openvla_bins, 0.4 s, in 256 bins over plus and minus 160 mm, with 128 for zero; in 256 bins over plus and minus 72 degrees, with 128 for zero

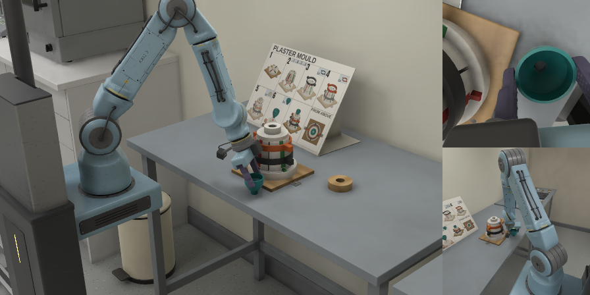R 103 76 1824, 41 88 24, -35 39 -85, 55. Base. Camera 1714, -4 -91 -41

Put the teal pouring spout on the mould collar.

127 92 114 128 128 128 160 128 128 128
